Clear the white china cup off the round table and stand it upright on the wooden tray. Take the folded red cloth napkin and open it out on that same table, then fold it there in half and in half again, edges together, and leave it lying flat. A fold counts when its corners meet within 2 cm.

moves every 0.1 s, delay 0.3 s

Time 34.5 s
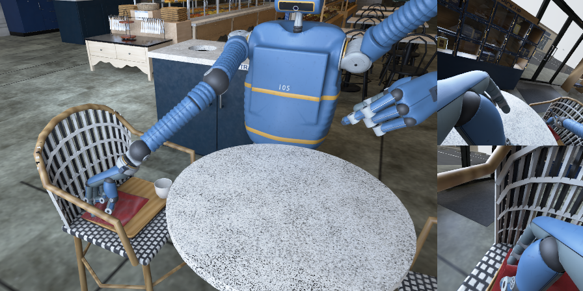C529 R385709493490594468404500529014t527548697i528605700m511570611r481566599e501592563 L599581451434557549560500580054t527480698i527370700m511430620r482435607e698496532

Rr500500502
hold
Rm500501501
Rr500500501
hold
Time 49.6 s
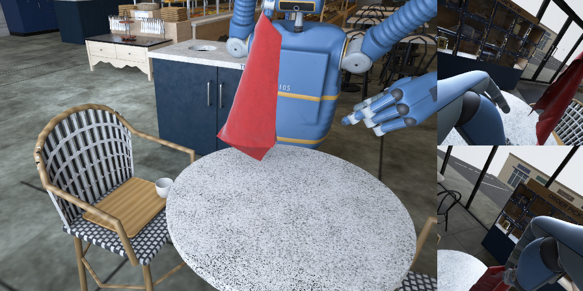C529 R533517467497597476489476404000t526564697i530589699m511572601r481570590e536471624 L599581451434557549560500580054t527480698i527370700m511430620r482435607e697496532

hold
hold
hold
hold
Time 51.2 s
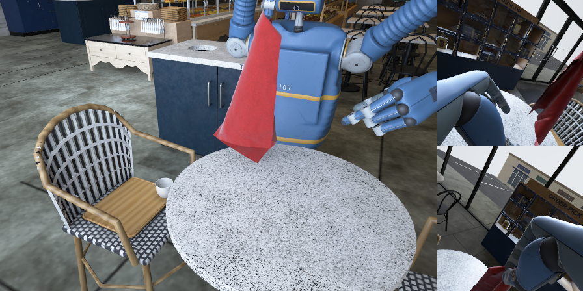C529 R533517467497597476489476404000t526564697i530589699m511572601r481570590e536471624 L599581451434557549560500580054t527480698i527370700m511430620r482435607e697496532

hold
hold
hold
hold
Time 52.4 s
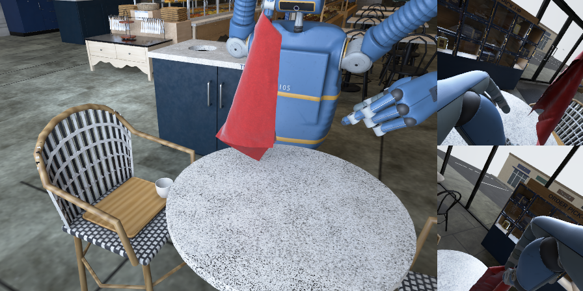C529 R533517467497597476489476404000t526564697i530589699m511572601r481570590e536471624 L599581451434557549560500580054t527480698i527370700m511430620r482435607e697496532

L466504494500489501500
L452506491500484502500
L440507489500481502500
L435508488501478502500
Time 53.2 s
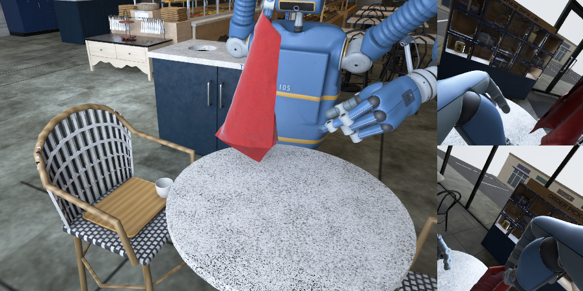C529 R533517467497597476489476404000t526564697i530589699m511572601r481570590e536471624 L577584445423555534540500591054t527480698i527370700m511430620r482435607e695496531

L466513504e527559466
L470512505e529570463
L473511505500498501500e525574464
L476510503e518567469
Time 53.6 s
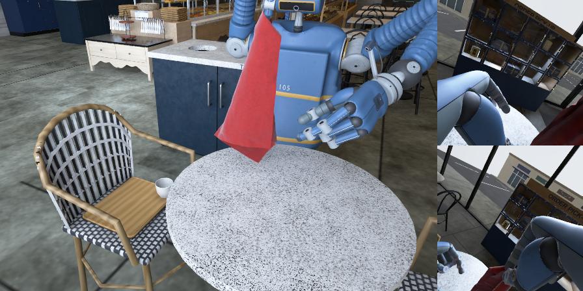C529 R534517467497597476489476404000t526564697i530589699m511572601r481570590e537471624 L561588442418554520524500597054t527480698i527370700m511430620r482435607e698504525

L482507502e509553476
Le504536484
hold
L498498501
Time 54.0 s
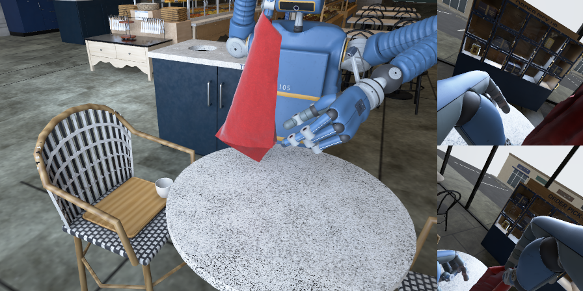C529 R533517466497597476489476404000t526564697i530589699m511572601r481570590e537471624 L552593444418554519522499597054t527480698i527370700m511430620r482435607e706523515

hold
hold
hold
hold
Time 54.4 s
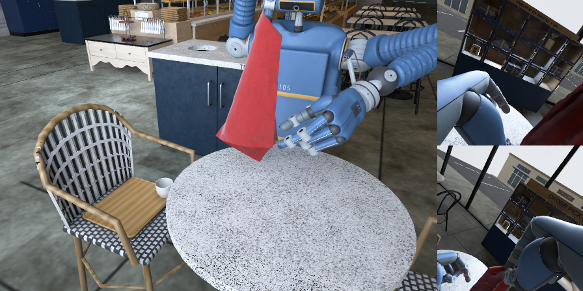C529 R534517467497597476489476404000t526564697i530589699m511572601r481570590e536471624 L550594444417553519522500598054t527480698i527370700m511430620r482435607e708532512

hold
L499499503
hold
hold
L499499502
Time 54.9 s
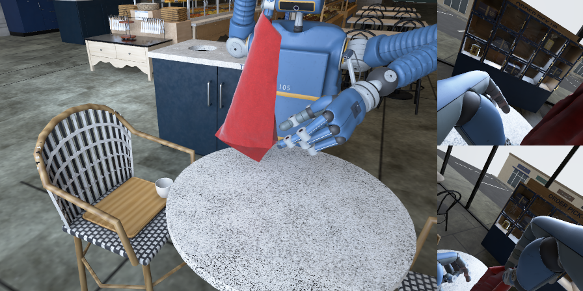C529 R533517467497597476489476404000t526564697i530589699m511572601r481570590e536471624 L550594444417553519522500598054t527480698i527370700m511430620r482435607e708532511

hold
hold
L495501503
L489505505
L481510506
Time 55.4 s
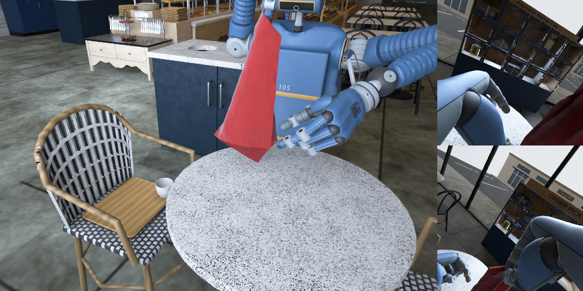C529 R533517467497597476489476404000t526564697i530589699m511572601r481570590e536471624 L550594444417553519522500598054t527480698i527370700m511430620r482435607e708533511

L474513507
L470515508
L469515508
L473513508
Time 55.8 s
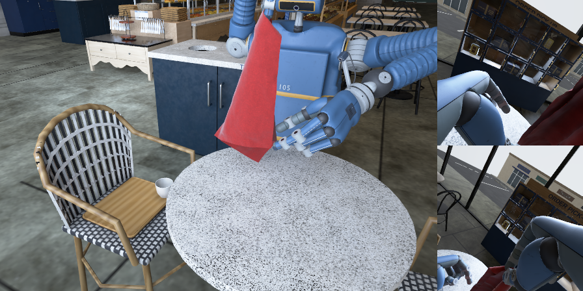C529 R533517467497597476489476404000t526564697i530589699m511572601r481570590e536471624 L547596445417553519522500598054t527480698i527370700m511430620r482435607e707535510

L479510506
L488505504
hold
L498499502
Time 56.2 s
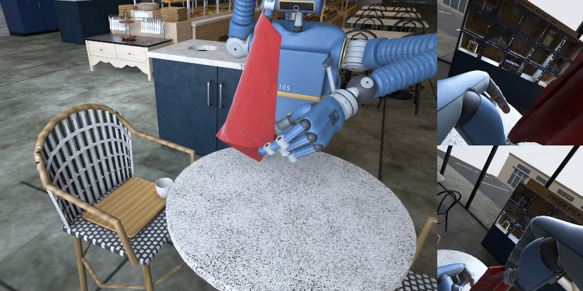C529 R533517466497597476489476404000t526564697i530589699m511572601r481570590e537471624 L537601447418553519522500597054t527480698i527370700m511430620r482435607e701542505

hold
hold
hold
hold
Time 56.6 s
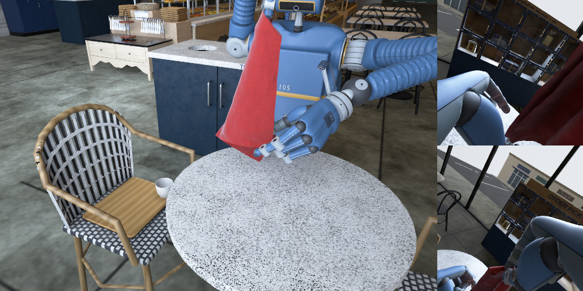C529 R534517467497597476489476404000t526564697i530589699m511572601r481570590e537471624 L535602447417553519522500598054t527480698i527370700m511430620r482435607e699546503

hold
L500498503t500495500i500504500
L500498505i500505500
L500498507t500495500i500505500
L501499508t500496500i500505500e500505499
L501499508t500496500i500505500e500505499
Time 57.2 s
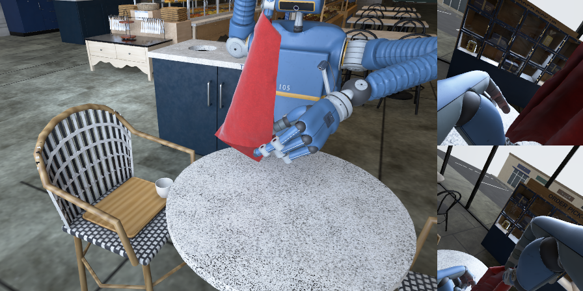C529 R533517467497597476489476404000t526564697i530589699m511572601r481570590e537471624 L535603447417553519522500598050t527477698i527372700m511430620r482435607e699546503

L501499508t500496500i500506500e500505499
L501498508t500496500i500506500e500503499
L500498508t500495500i500506500e499502499
L500498508t500494500i500506500e499502499
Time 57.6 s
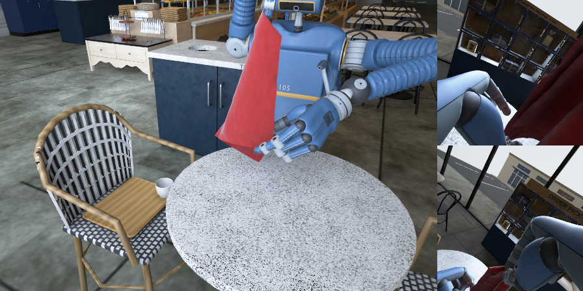C529 R533517467497597476489476404000t526564697i530589699m511572601r481570590e536471624 L536603449417553518522500598042t527472698i527378700m511430620r482435607e701547503

L500499508t500494500i500506500e499502499
L501499508t500494500i501506500e499502499
L501499508t500494500i501506500e499502499
L501499508t500495500i501506500e499503499
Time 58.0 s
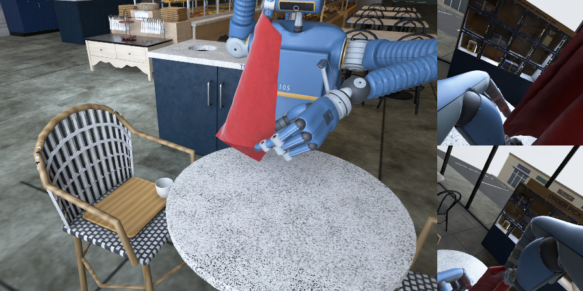C529 R533517467497597476489476404000t526564697i530589699m511572601r481570590e536471624 L536602451417553518522500598032t527466698i527386700m511430620r482435607e702548503

L501499508t500496500i500506500
Lt500496500i500506500
Lt500496500i500506500
Lt500496500i501506500
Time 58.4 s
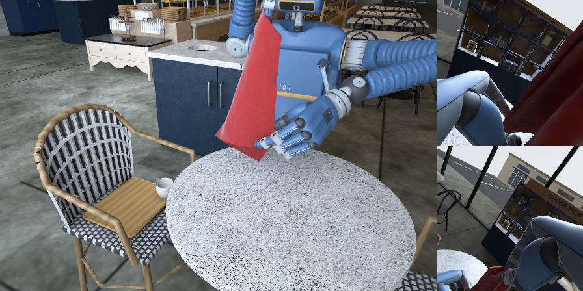C529 R533517467497597476489476404000t526564697i530589699m511572601r481570590e536471624 L536603453417553518522500598022t527459698i528393700m511430620r482435607e703549503

Lt500495500i501506500
Lt500495500i501506500
Lt499495500i500506500
Lt499495500i500506500
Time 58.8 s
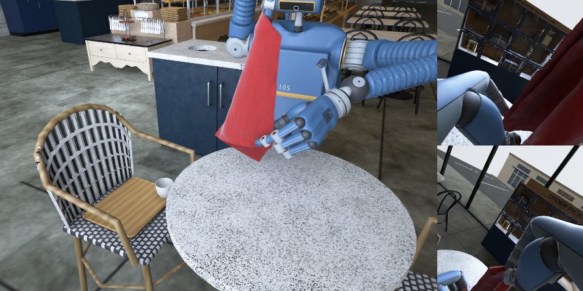C529 R533517467497597476489476404000t526564697i530589699m511572601r481570590e536471624 L537603454417553518522500598013t527455698i529400700m511430620r482435607e703549504

Lt500495500i501506500
Lt500495500i501506500
Lt500495500i501506500
Lt500495500i501506500
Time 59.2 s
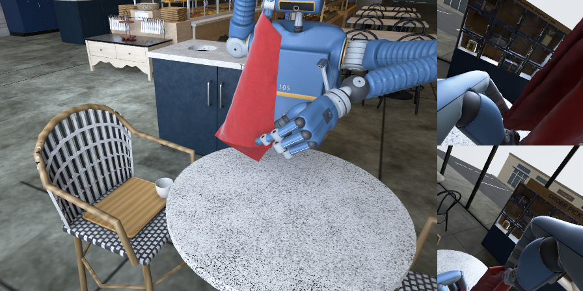C529 R533517467497597476489476404000t526564697i530589699m511572601r481570590e536471624 L537603454417553519522500598003t526448698i529408701m511430620r482435607e703549504

Lt500495500i501507499
Lt500495500
Lt500495500
Lt500497499i500502499
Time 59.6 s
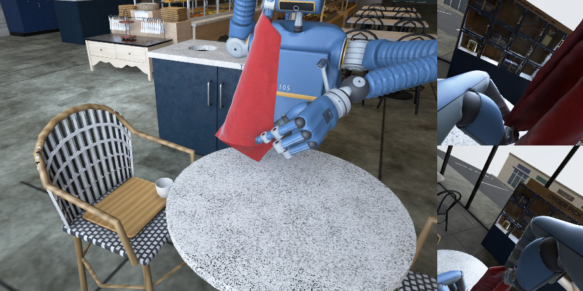C529 R533517467497597476489476404000t526564697i530589699m511572601r481570590e536471624 L537603454417553519522500598000t527442698i531415701m511430620r482435607e703549504

Lt501488496i502511496m500500497r500500497
L500498501t502478493i503520493m500501495r500500495
L504496500t502471490i504525490m500501495r500500495
L509493497m500500495r500500495
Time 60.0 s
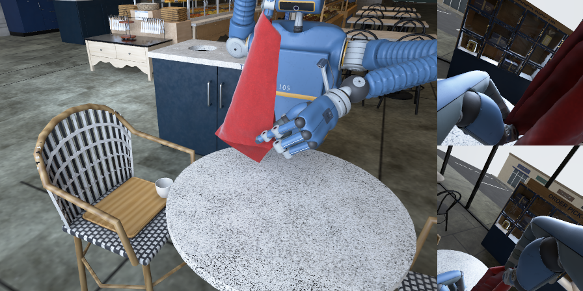C529 R533517467497597476489476404000t526564697i530589699m511572601r481570590e536471624 L537603454417553519522500598000t526442699i531418700m511430620r482435607e703549504

L516489493m500500495r500500495
L521486491m500500495r500499495
L521485491m500500495r500499496
L519488493m500500495r500499496
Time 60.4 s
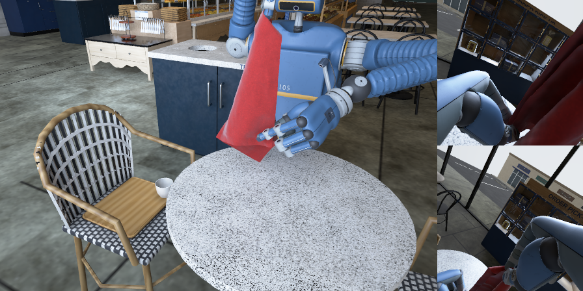C529 R533517467497597476489476404000t526564697i530589699m511572601r481570590e536471624 L538602453417553518522500598000t528443699i535421699m511430613r482435600e704549504

L512492496m500500495r500499496
Lm500500495r500499496
Lm500499496r500498497
Lm500498498
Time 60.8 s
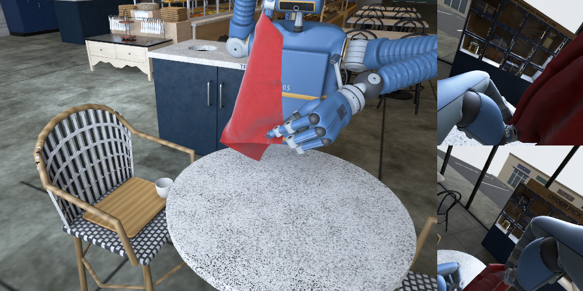C529 R534517467497597476489476404000t526564697i530589699m511572601r481570590e536471624 L545598450417552518522500598000t528443699i535421699m511430606r482434594e708544507

Lm500498499r500498499
hold
L499498502
hold
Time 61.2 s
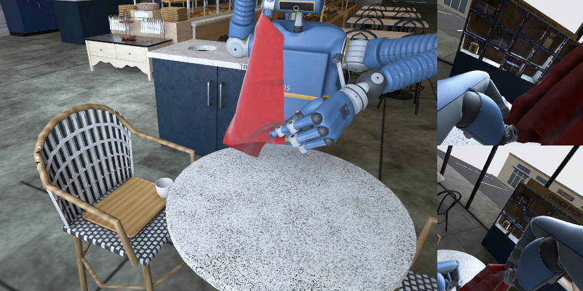C529 R533517467497597476489476404000t526564697i530589699m511572601r481570590e536471624 L546598450417553519522500598000t528443699i535421699m511429602r482432590e709542508

hold
hold
hold
hold
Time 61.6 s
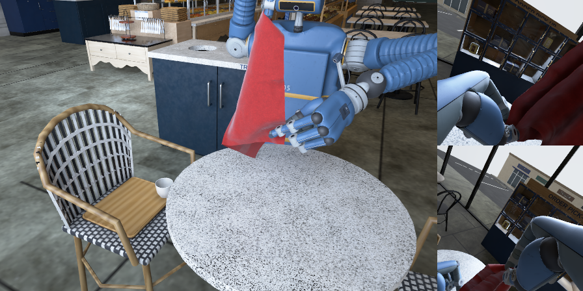C529 R533517467497597476489476404000t526564697i530589699m511572601r481570590e536471624 L546597450417553519522500598000t528443699i535421699m511428601r482431590e709542508

hold
hold
hold
hold
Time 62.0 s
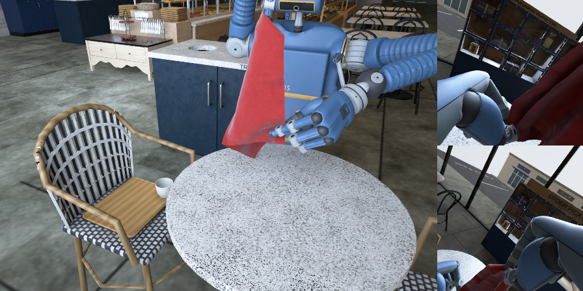C529 R533517467497597476489476404000t526564697i530589699m511572601r481570590e536471624 L546597450417553519522500598000t528443699i535421699m511428601r482431590e709542508

hold
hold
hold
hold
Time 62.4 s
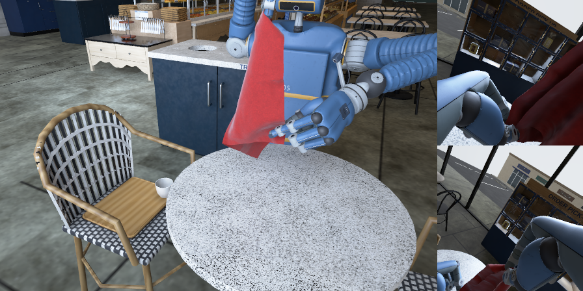C529 R533517467497597476489476404000t526564697i530589699m511572601r481570590e536471624 L546597450417553519522500598000t528443699i535421699m511428601r482431590e709542508

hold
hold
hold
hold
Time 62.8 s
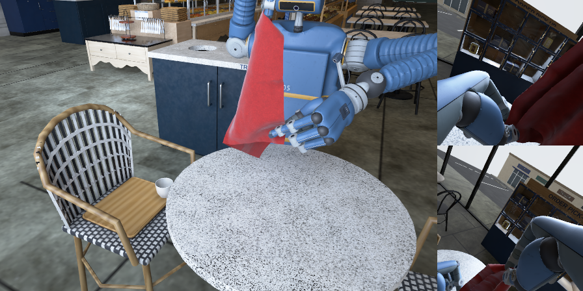C529 R533517467497597476489476404000t526564697i530589699m511572601r481570590e536471624 L546597450417553519522500598000t528443699i535421699m511428601r482431590e709542508

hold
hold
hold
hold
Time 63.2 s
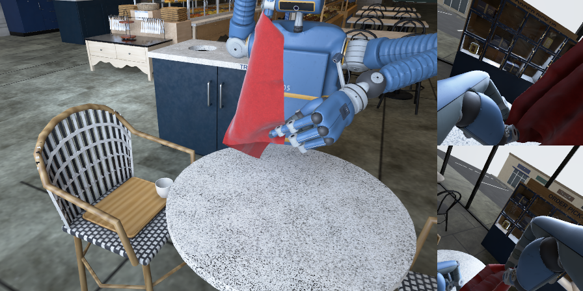C529 R533517467497597476489476404000t526564697i530589699m511572601r481570590e536471624 L546597450417553519522500598000t528443699i535421699m511428601r482431590e709542508

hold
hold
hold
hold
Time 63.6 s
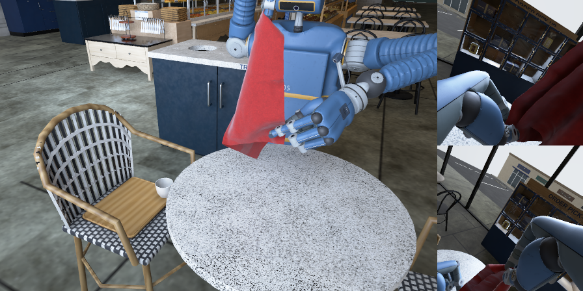C529 R533517467497597476489476404000t526564697i530589699m511572601r481570590e536471624 L546597450417553519522500598000t528443699i535421699m511428601r482431590e709542508

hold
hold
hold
R498498502499498501500 L500499501500503499500
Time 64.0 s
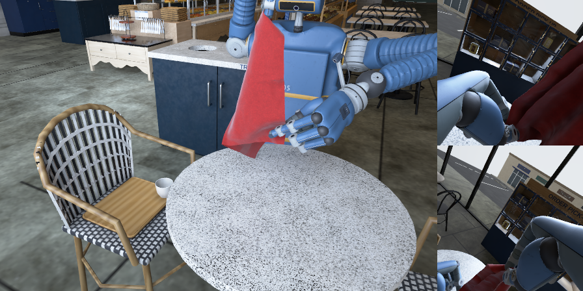C529 R533517467497597476489476404000t526564697i530589699m511572601r481570590e536471624 L546597450417553519522500598000t528443699i535421699m511428601r482431590e709542508

R497498503498496502500 L499498500499506499500
R496498503497495502500 L494501503500508498500
R495498503497494502500 L494501502500508498500
R495498503497494501500t502510497i502490497r500499500 L502495496499506498500e441417519
R492498503497494501500t501508497i501492497 L513485483497504498500e434413527
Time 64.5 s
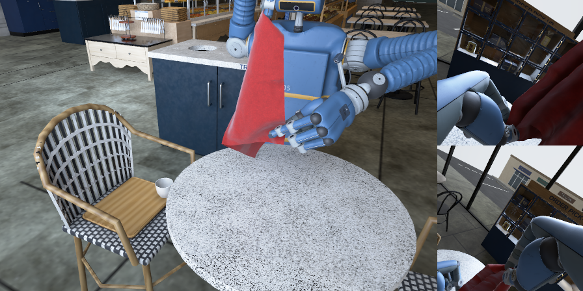C529 R533517466497597475491475404000t526564697i530589699m511572601r481570590e536471624 L546598450418553522526500597000t527443699i535421699m511428601r482431590e708539509

R491499502496492502500t502510497i502490497 L519479476496505498500e429420528
R488499502495491503500t502512496i502488496 L519476475496507497500
R485500502495489503500t502514495i502486495 L516477477497510495500
R483500502494488503500t502517494i502484494 L515477477498511495500
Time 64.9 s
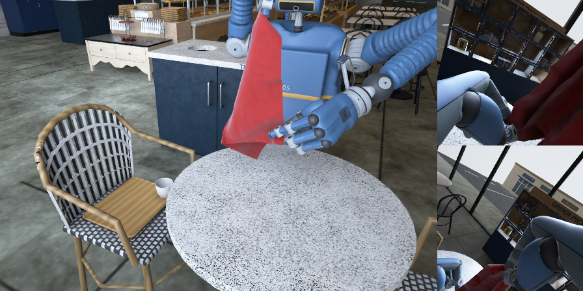C529 R531517467497596472498472404000t526564697i530588699m511572601r481569590e531470626 L546597448420554528533501594000t527443699i535421699m511428601r482431590e695519513

R482501501494487503500t502519493i503482493 L516476476498512495500
R481502500494487504500t503521492i504480492 L517474474498513495500
R481503500494487504500 L517471472497513495500t502471490
R481505499493486504500 L517469472495511495500
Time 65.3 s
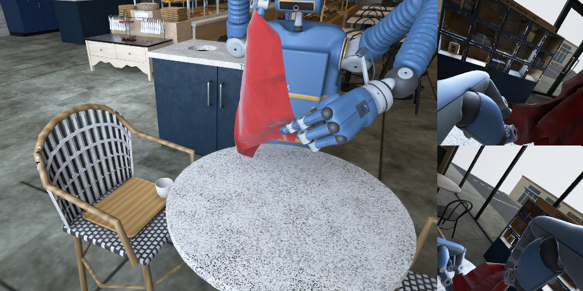C529 R527517466496594466511467406000t526565697i530588699m511572601r481569590e521469628 L552590440425557534543503590000t527443699i535421699m511428601r482431590e677502520

R480507499493485504500 L518466473492506494500
R480509498493485503500 L518463475490501493500
R481509497493485503500 L517459475487497492500
R482510495493485503500 L517457476486496492500e484488510
